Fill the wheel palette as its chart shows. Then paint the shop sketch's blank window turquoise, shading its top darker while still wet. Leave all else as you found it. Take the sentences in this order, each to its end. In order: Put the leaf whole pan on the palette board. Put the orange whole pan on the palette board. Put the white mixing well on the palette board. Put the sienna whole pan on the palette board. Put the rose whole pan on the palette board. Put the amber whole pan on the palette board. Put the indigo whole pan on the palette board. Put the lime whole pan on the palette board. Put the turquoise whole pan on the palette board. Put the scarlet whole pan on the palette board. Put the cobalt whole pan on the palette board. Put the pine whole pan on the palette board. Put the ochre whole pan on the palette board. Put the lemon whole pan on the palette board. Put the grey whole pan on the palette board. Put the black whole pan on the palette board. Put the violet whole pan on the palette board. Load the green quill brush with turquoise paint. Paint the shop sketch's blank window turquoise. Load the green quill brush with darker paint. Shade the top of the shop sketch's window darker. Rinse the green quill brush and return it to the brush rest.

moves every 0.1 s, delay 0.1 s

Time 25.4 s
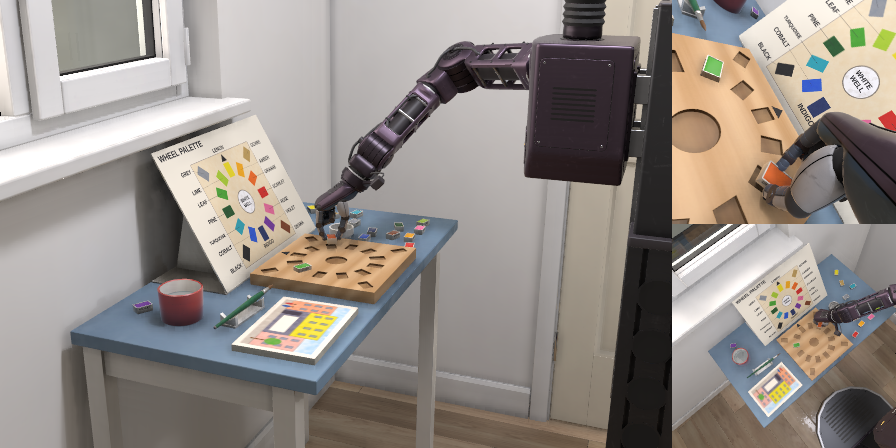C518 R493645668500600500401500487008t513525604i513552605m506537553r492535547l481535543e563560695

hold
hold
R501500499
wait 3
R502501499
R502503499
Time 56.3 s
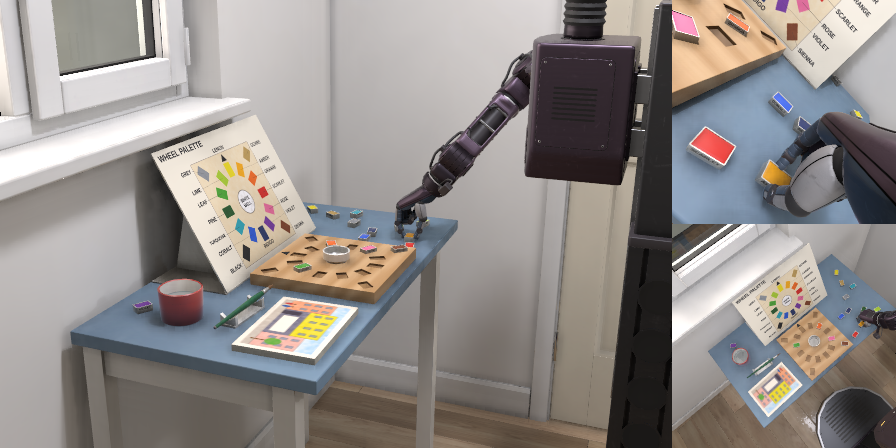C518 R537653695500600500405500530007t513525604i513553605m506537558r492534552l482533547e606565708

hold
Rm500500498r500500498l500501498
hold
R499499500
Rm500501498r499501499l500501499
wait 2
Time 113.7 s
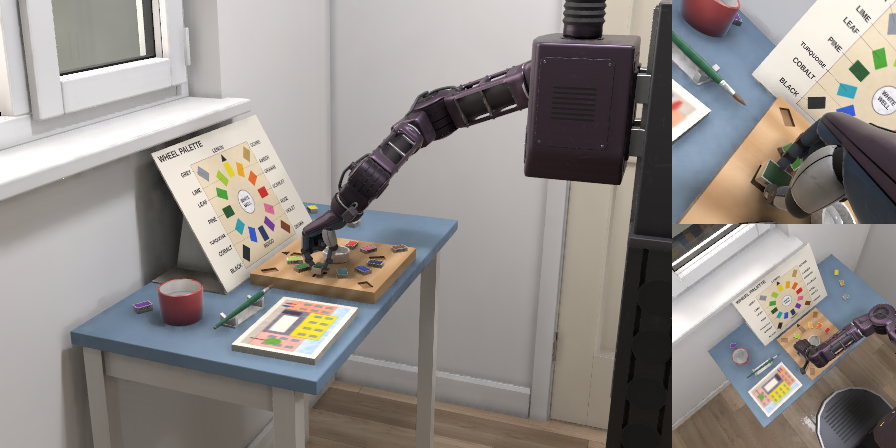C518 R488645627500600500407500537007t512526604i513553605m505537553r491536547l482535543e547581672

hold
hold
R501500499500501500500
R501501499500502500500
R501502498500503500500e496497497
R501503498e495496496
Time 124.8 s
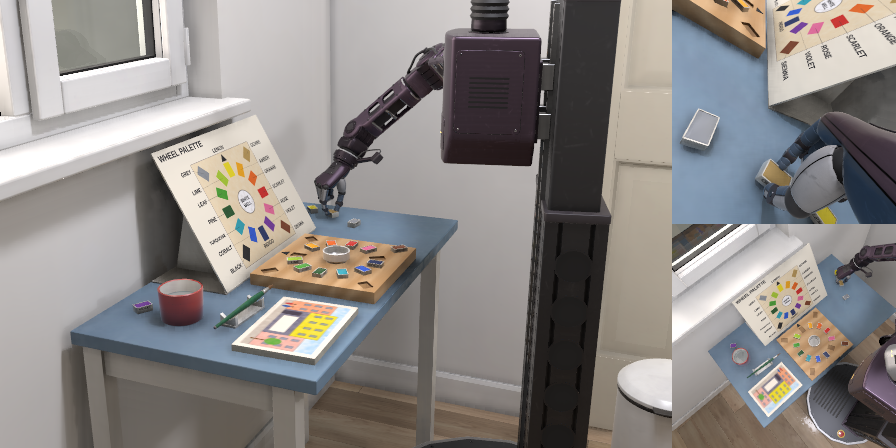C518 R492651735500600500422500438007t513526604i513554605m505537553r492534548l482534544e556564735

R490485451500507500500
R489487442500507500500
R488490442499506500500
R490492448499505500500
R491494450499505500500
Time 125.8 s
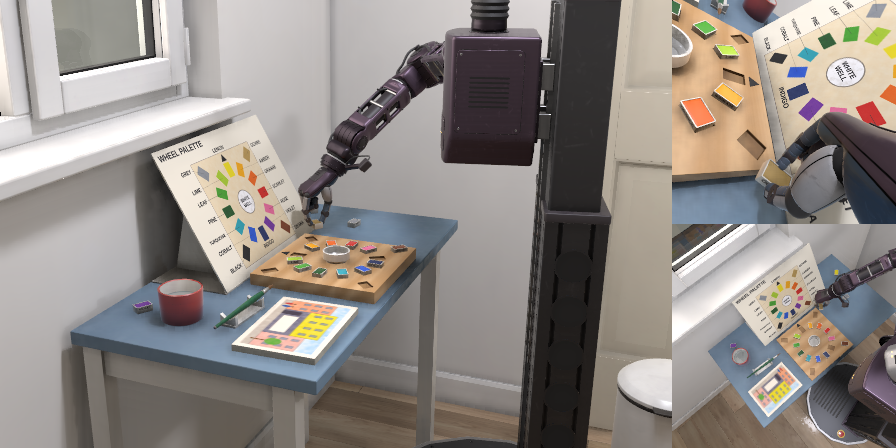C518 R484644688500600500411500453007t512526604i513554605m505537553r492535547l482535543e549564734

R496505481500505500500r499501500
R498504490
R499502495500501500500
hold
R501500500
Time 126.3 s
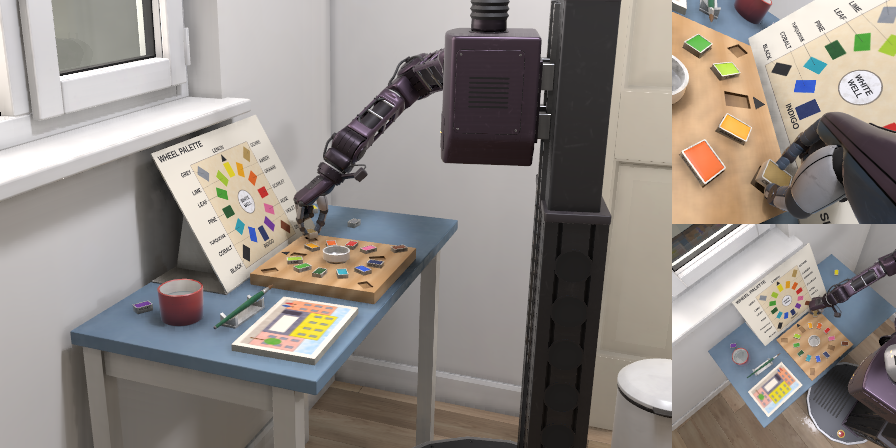C518 R482645679500600500408500460007t512526604i513554605m505537553r491536547l482535543e544570731

hold
R501500500501502500500
R501502501501505500500
R501504501500505500500
R500505501
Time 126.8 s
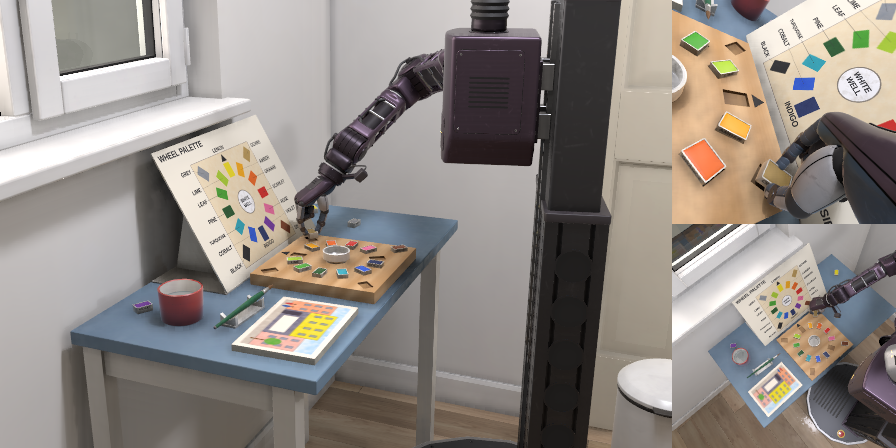C518 R482646680500600500407500462007t512526604i513554605m505537553r491536547l482535543e545571731

R500506500500501500500
R500504499
hold
R500498499t502509498
hold
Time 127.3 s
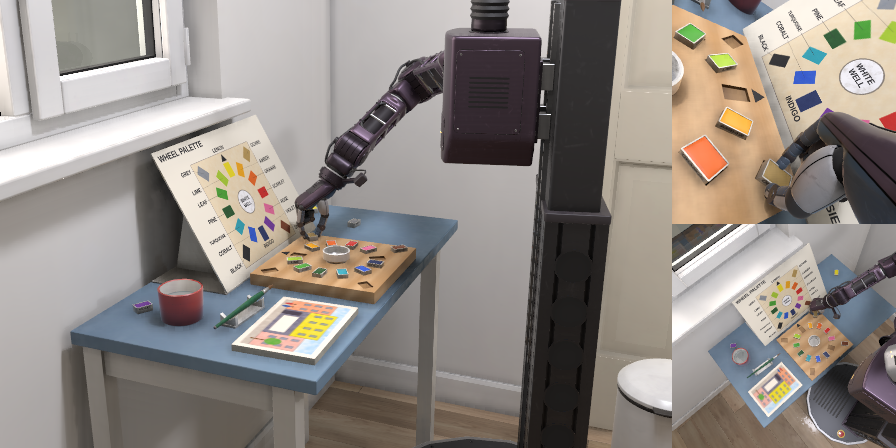C518 R482648680500600500406500466007t512526603i513554605m505537553r491536547l482535543e545572731

hold
hold
hold
hold
Rt501505499i501495499
Rt499500500i500499500
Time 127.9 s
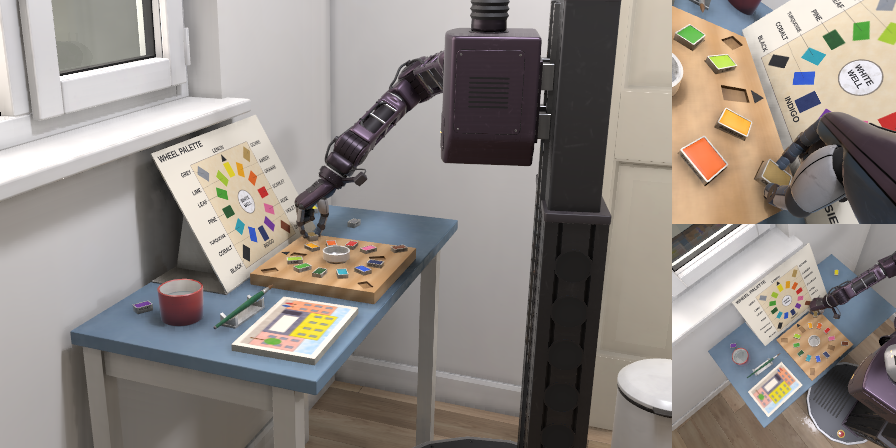C518 R482647680500600500406500466007t512526604i513554605m505537553r491536547l482535543e545572731

Rt500498500i500502500
Rt500496500i500504500
Ri500504500
Rt500496500m500500501r500500501l500500501
Rt500497500m500499505l500499503
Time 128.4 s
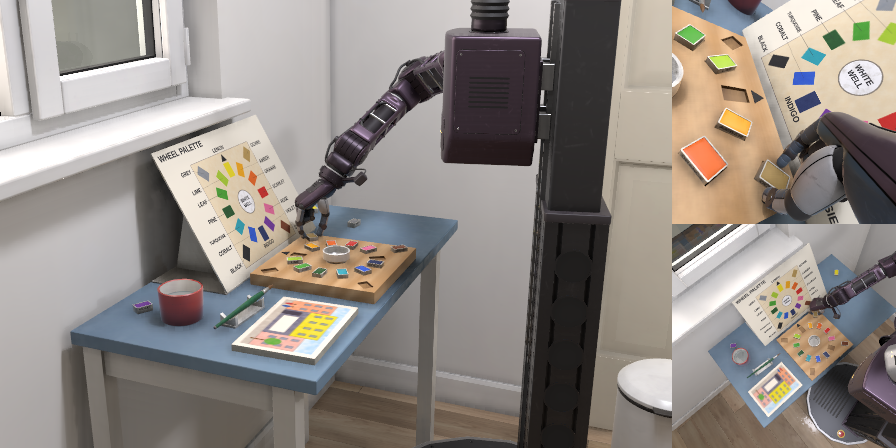C518 R482647680500600500406500466013t512522604i514558605m505537553r491536547l482535543e545572731

Rt500497500i499501500m500499506r500499505l501498503
Ri499501500m500499506r500499503l500499503
Rm500500504
R500496499i500501500m500500502r500498503l500500501
R501489499m500500502l501500501
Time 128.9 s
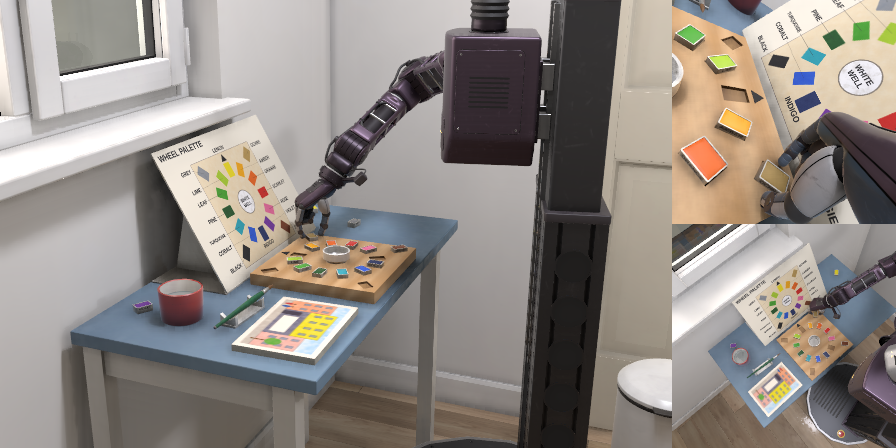C518 R482647680500600500406500466017t512519604i513560605m505536561r491534551l481533546e545572731

R502486505t501498500i500502500m500501502l501500501
R504487516r500500502l500500501
R506492531l500500501
R509496548r500501501l500500501
R510498559r500501501l500500501
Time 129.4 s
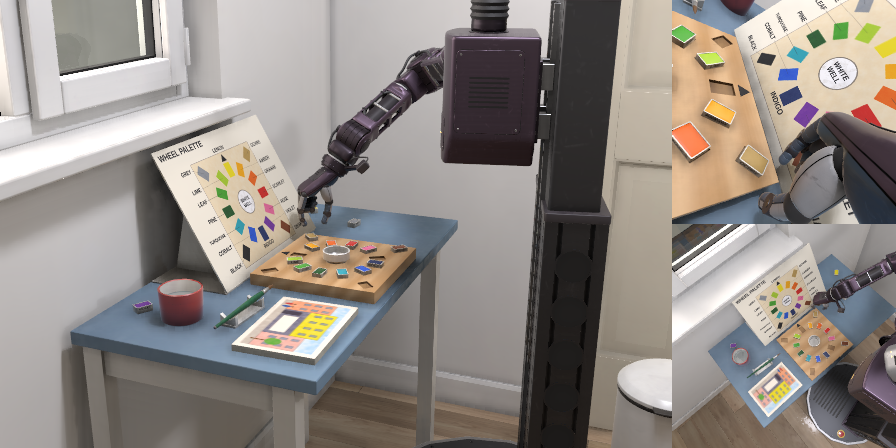C518 R484642688500600500406500465020t513517604i513562605m505537563r491533555l482533548e550567733

R510499562l500500501
R508501562
R506502559l501500501
R503503558
R500504560
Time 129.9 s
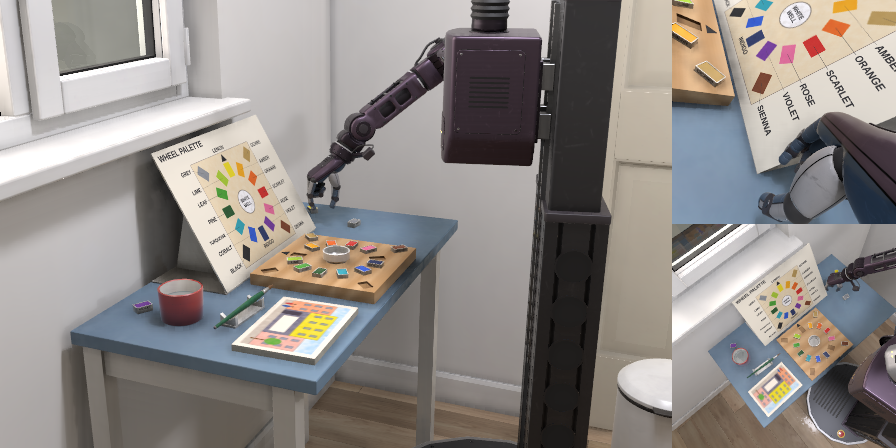C518 R487643719500600500406500466020t513517604i513562605m505537563r491534556l482533549e561560736

R496506560500499500500
R490507554
R485507545
R483507531
R485505517
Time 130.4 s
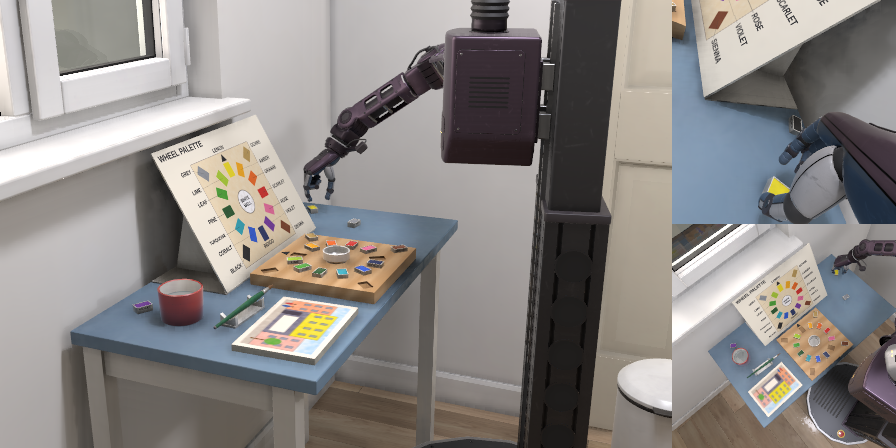C518 R484646744500600499406500465020t513517604i513562605m505537563r491534556l482533550e555565735

R491503507
hold
hold
R500499499
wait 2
R500503499501499500500
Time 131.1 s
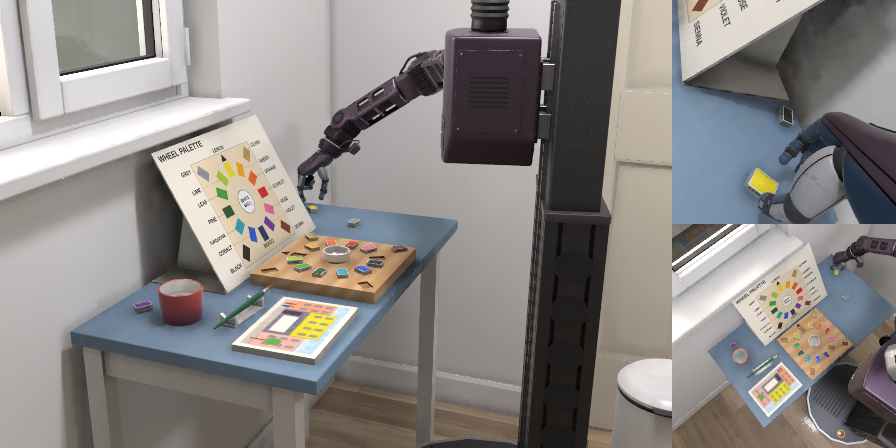C518 R480647749500600500406500465020t513517604i513562605m505537563r491534556l482533550e550568733

R500509500501498500500
R500513500500498500500
R500514500
R500510499
R501504499
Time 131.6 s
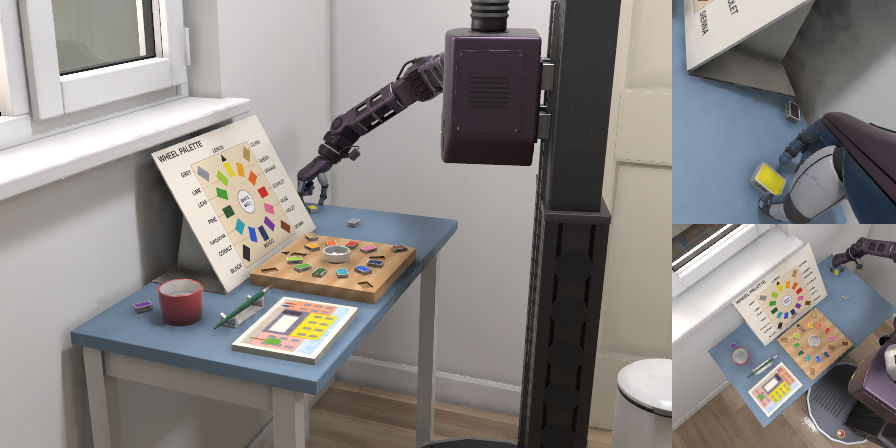C518 R479652750500600500407500463020t513517604i513562605m505537563r491534556l482533550e547572732

hold
Rt500501500i500498500
Rt499511500i500489500
Ri500489500
Rt500508500
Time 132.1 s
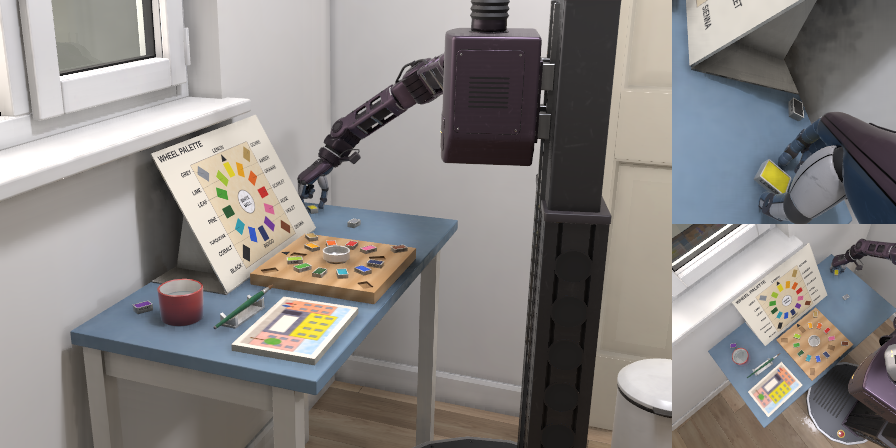C518 R480653750500600500407500463016t513519604i513559605m505537563r491534556l482533550e547573732

Rt501503499i501496499m500500499r500500499
Rt501507498i501492497m500500497r500500498l500500498
Rt501510497i502489496r500500497
Rm500500497
Rt501512497i502490497m500500497r500500498l501500498
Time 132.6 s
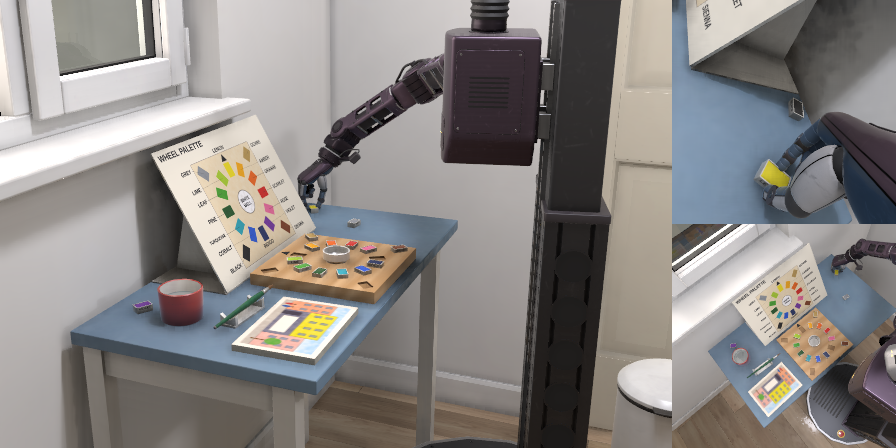C518 R480653750500600500407500463008t513524604i513553605m505537560r492534554l482533548e547573732

Rr500500498
Rm500500497r500500498l501500498
Rr500500498l500500498
R501498498
R505494494500499500500m500500498r500500498l500500498
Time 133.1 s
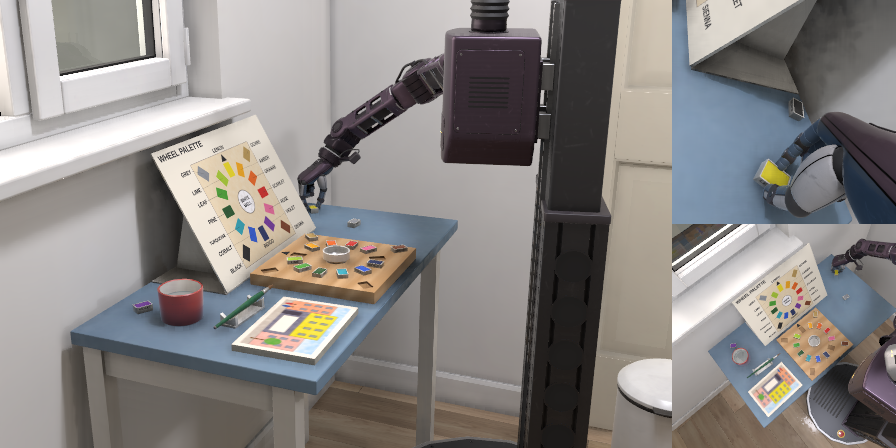C518 R480653750500600500407500463007t513525604i514553605m506537556r492533551l482534545e547573732

R510489488500497500500
R513484478500493500500
R513481465500489500500m500501498r500501498l500501499
R510481450500487500500
R506482440500487500500
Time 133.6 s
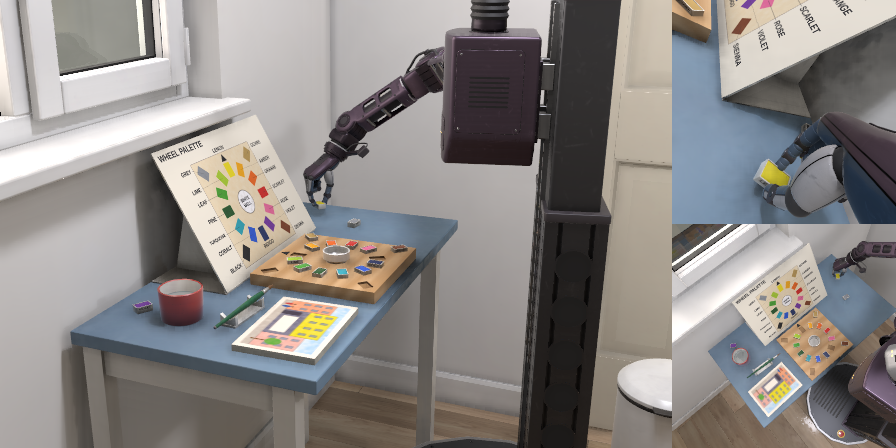C518 R485647739500600500412500453008t513525604i514553605m506538554r492534548l482534543e554566734

R501485435499486500500
R498487434499486500500
R495491433499486500500
R493492433500487500500
R491494432500486500500
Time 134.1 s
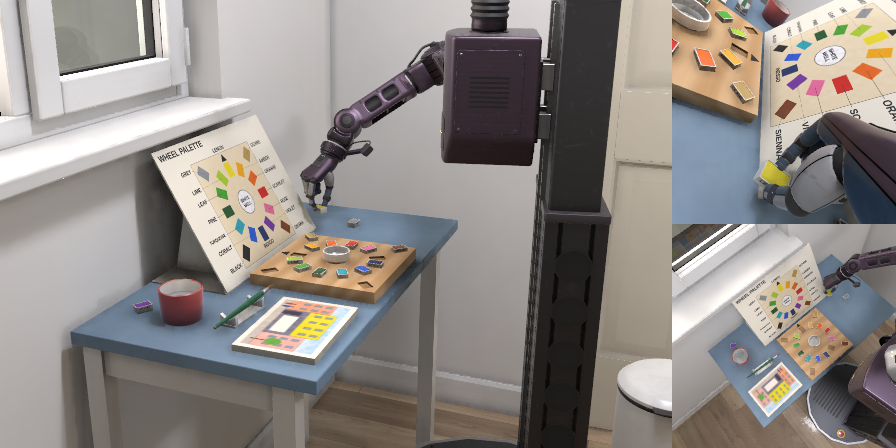C518 R485641708499600500425500434008t513525604i514553605m506538553r492534548l482534543e557562735

R490496432500486500500e467505494
R489498433499487500500
R488500434499487500500
R489503437500487500500
R489505441500486500500
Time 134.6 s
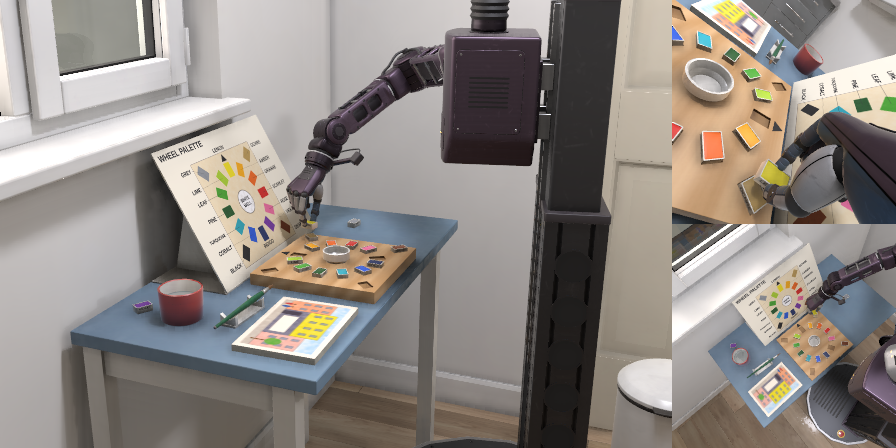C518 R480640675499600500442500419008t512525604i514553605m506538553r492534548l482534543e541566731

R491507451500486500500
R493510462500487500500
R495512476500489500500
R498511486499492500500
Rt502511497i501490497r500501500l500501500
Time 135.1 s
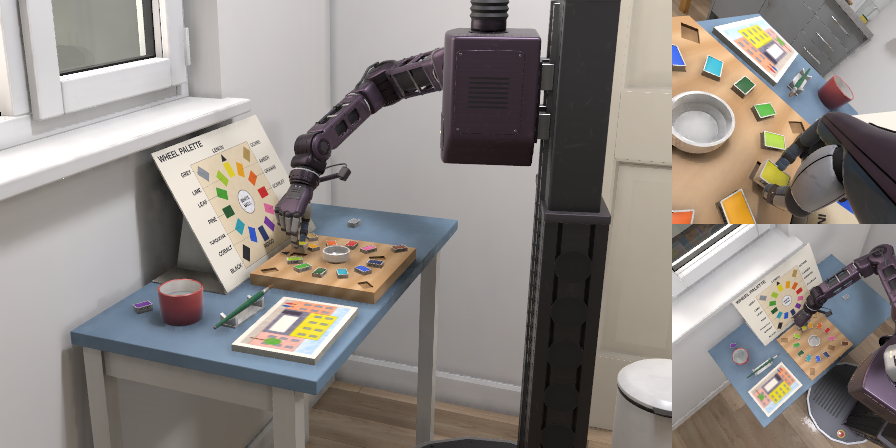C518 R476644656500600500459500409008t512525604i514553605m506538553r492534548l482534543e525572722

hold
R500500499
hold
Rr499501499
R500500499
R499501499
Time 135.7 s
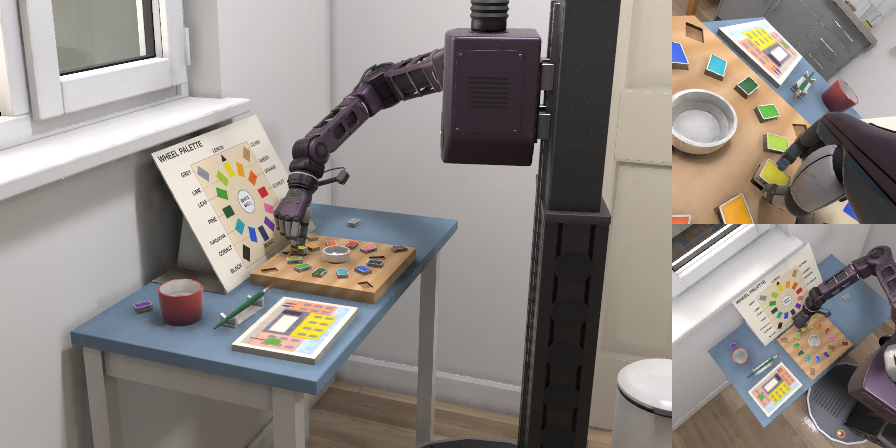C518 R476646655500600499463499407008t513525604i513553605m506538553r491536547l482535543e523574721

R499503499
R500505499
R501506499
hold
hold
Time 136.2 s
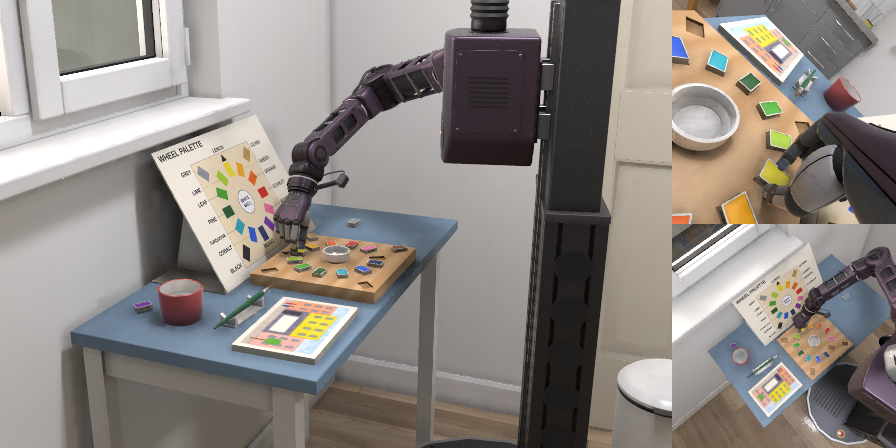C518 R476648655500600499463499407008t513525604i513553605m506538553r491536547l482535543e523575720

R500500499
hold
hold
Rt501507498i501494498
Rt500501500i500499500
Rt500498500i500502500
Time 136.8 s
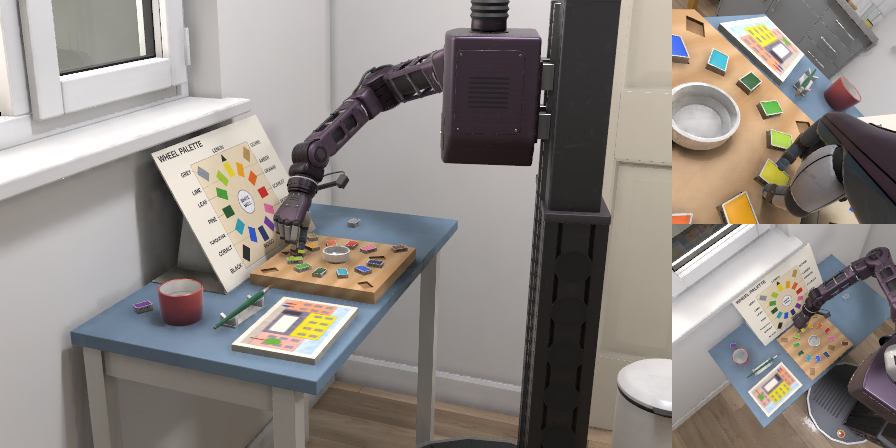C518 R476648655500600499463499407008t513525604i513553605m506538553r491536547l482535543e523575720

Rt500496500i500504500
Rt500494500i500506500m500500501r500499501l500499501
Rt500494500m500499504r501498503l500500502
Rt500494500m500500505r500499505l500499503
Rm500500505l501498505
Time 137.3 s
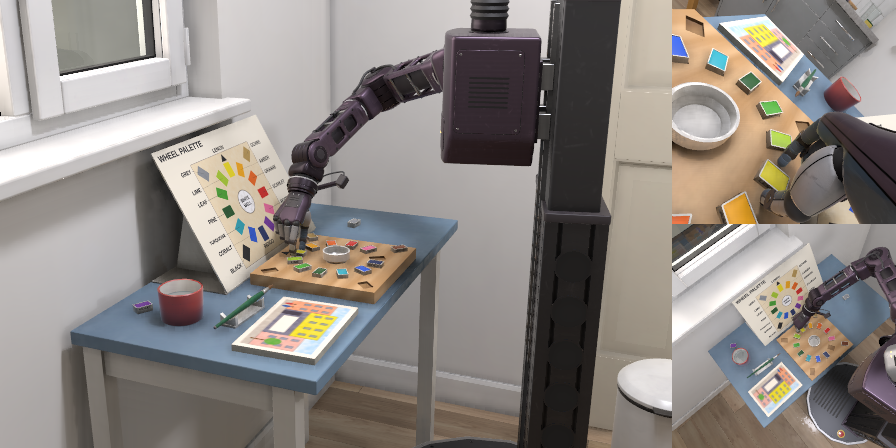C518 R476648655500600499463499407016t513520604i513559605m506538554r491535548l481535544e523575720

Rt499497500m500500505r500500502
Ri499501500r500500502l500500502
R500497500m500499503l500500501e499495501
R500490500i499502500r500500502l500500501
R502485502t500494500i500508500
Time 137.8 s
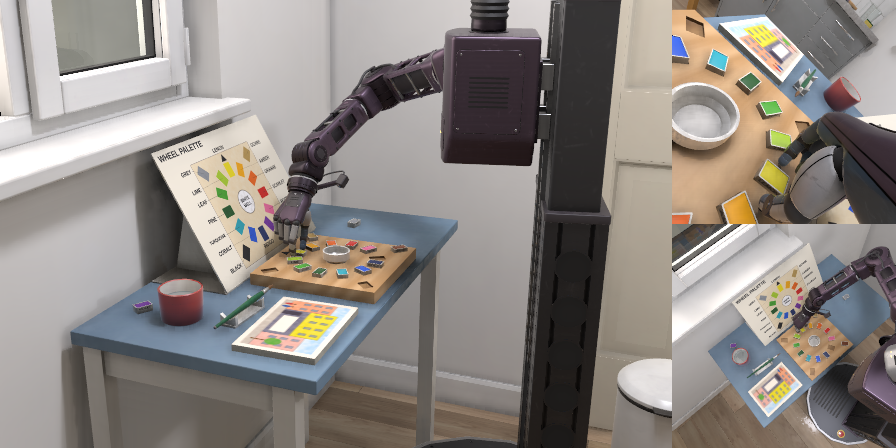C518 R476647655500600499463499407020t512516604i512560605m506537561r491534553l482533549e523574720

R506484510t500495500i500507500r500500502
R512487523l501500501
R519491540501501500500
R525496552500503500500
R529501559500504500500
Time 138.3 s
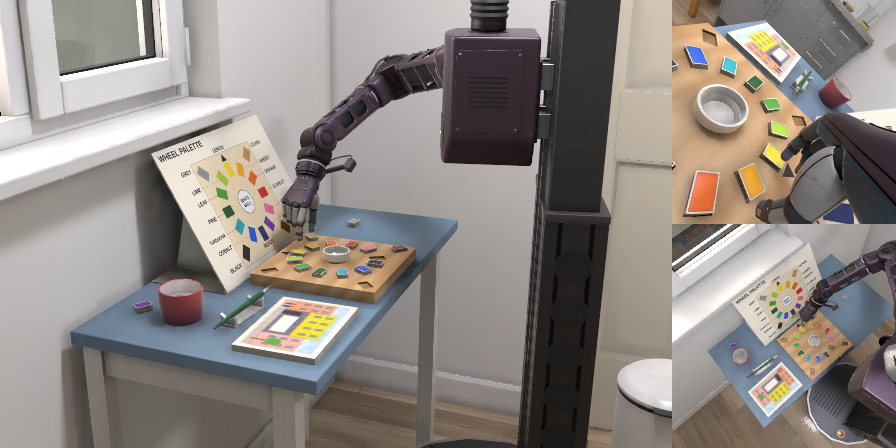C518 R481641667499600500462500408028t512511604i512568605m506537562r491534555l482533550e531569726

R529504559500503500500
R528506559501503499500
R527506558500503499500
R528507558500503500500
R527508557500503500500
